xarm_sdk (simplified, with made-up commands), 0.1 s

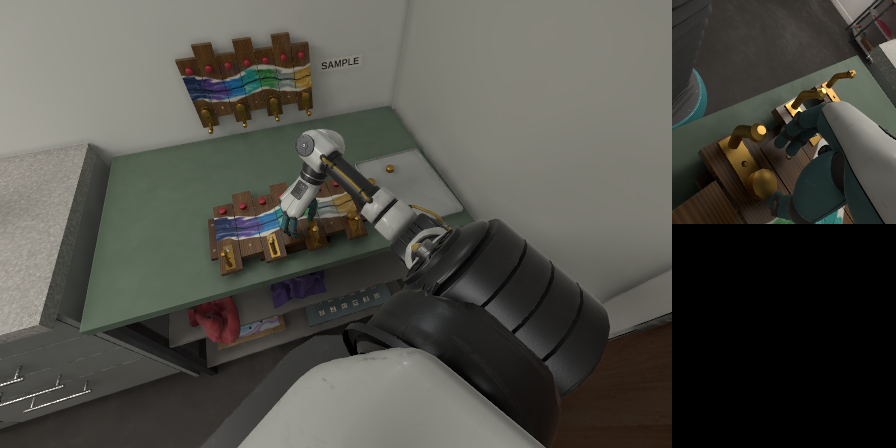R 410 -332 52, 0 0 -100, 5 100 0, 43, tips 7 18 123, 24 76 126, 6 76 125, -10 40 66, -21 39 60. Base. Head -48 54. Camera 43 -58 685, 39 -43 -81, -74 -67 0
arm.set_servo_cartesian([409.9, -331.7, 52.2, 179.9, 0.0, 177.4])
arm.set_gripper_position(384)
arm.move_thumb(7.5, 17.5, 123.4)
arm.move_index(24.1, 75.9, 125.6)
arm.move_middle(6.1, 76.0, 125.1)
arm.move_ring(-9.9, 39.7, 65.9)
arm.move_little(-21.4, 39.4, 59.6)
base.move(0.0, 0.0, 0.0)
head.move(-47.6, 53.9)

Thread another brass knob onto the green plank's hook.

arm.set_servo_cartesian([400.5, -347.1, 51.3, 179.9, -0.2, 177.2])
arm.set_gripper_position(455)
arm.move_thumb(16.0, 9.6, 124.5)
arm.move_index(24.0, 75.9, 125.6)
arm.move_middle(6.1, 75.5, 125.2)
arm.move_ring(-9.9, 39.7, 66.1)
arm.move_little(-21.0, 39.4, 59.7)
